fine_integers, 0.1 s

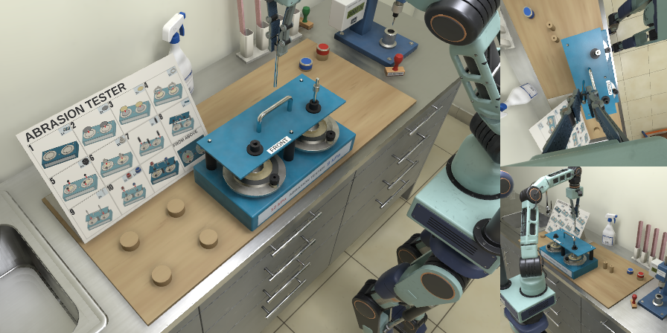R 500 215 373, 0 0 -100, -100 1 0, 14. Base. Camera -91 887 1002, 46 -46 -76, -70 -72 1
49951,21472,37330,22085,-22285,34,1413,0,0,0

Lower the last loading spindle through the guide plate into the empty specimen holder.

47653,26283,38430,22094,-22279,-58,0,-1,3,1
